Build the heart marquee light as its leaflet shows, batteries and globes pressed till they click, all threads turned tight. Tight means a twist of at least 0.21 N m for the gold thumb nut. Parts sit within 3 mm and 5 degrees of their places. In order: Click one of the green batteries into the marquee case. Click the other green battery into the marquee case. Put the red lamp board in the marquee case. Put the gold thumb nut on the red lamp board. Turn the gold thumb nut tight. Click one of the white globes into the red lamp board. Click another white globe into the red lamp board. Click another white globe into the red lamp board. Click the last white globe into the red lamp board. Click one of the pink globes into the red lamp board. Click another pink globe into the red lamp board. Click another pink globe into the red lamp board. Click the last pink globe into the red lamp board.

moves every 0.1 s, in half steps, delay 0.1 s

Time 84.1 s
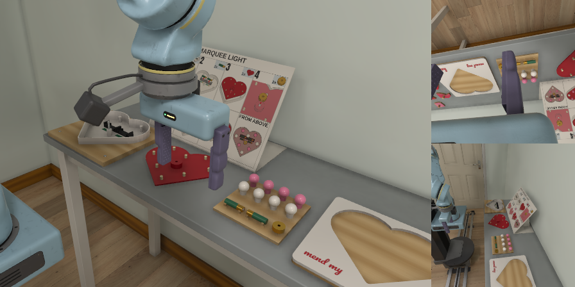C528 R488557344500600500420500560072e413481362

hold
B500495500
B500482500
B500467500
B500458500
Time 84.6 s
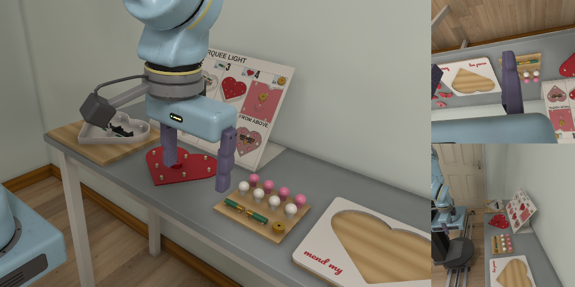C528 R492557342501600500420500560072e415481361

B499460501
B499470501
B501486500
hold
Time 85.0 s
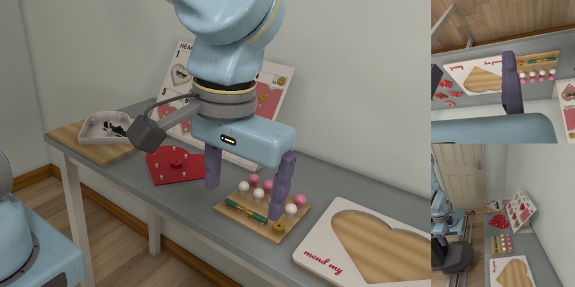C528 R505557332500600501420500559072e429481351

hold
hold
hold
hold
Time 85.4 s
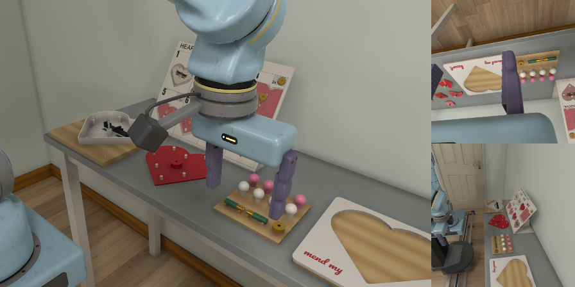C528 R504557332500600500420500559072e429481351

hold
hold
R509514521500514500496
R519528544500530500489
R528542565500544500500
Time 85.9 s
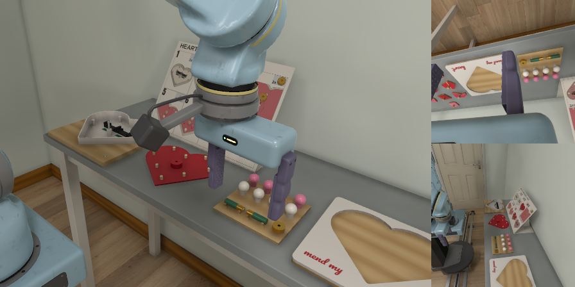C528 R506559336501600500424500565069e430481351

R533548575500552500491
R538554584500558500500
R537556586500560500493
R535556585500560500500
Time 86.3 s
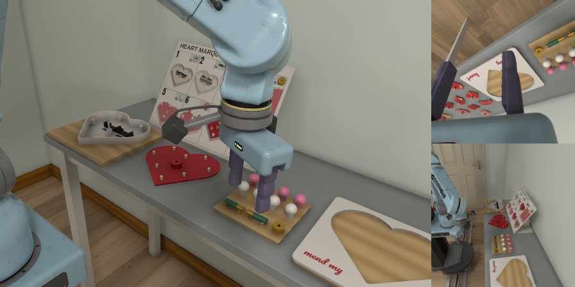C528 R513570352500600500456500590053e438483353

R537554586500560500492
R537554586500560500500
R537556586498560499492
R537556586498560499500
